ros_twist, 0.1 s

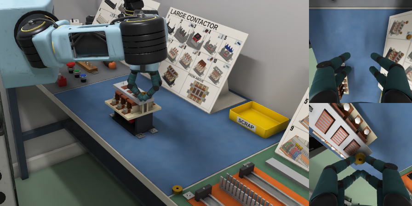R 355 -162 140, -4 -8 -100, 90 -43 0, 17, tips 18 -17 130, 19 16 130, -19 5 127, -19 -5 127. L 412 132 162, 0 0 -100, 96 28 0, 45, tips 19 31 131, 19 -30 131, -19 -30 131, -19 30 131. Base. Camera 9 -1178 681, 31 83 -47, 94 -34 3

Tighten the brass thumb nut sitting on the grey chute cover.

right_twist: {linear: {x: -0.017, y: 0.036, z: 0.001}, angular: {x: 0.07, y: 0.05, z: -2.22}}
right_gripper: {position: 0.003}
right_thumb: {thumb_x: 0.000, thumb_y: 0.000, thumb_z: 0.000}
right_index: {index_x: 0.000, index_y: 0.000, index_z: 0.000}
right_middle: {middle_x: 0.000, middle_y: 0.000, middle_z: 0.000}
right_ring: {ring_x: 0.000, ring_y: 0.000, ring_z: 0.000}
left_twist: {linear: {x: 0.000, y: 0.000, z: 0.000}, angular: {x: 0.00, y: 0.00, z: 0.00}}
left_gripper: {position: 0.044}
left_thumb: {thumb_x: 0.000, thumb_y: 0.000, thumb_z: 0.000}
left_index: {index_x: 0.000, index_y: 0.000, index_z: 0.000}
left_middle: {middle_x: 0.000, middle_y: 0.000, middle_z: 0.000}
left_ring: {ring_x: 0.000, ring_y: 0.000, ring_z: 0.000}
cmd_vel: {linear: {x: 0.000, y: 0.000}, angular: {z: 0.00}}
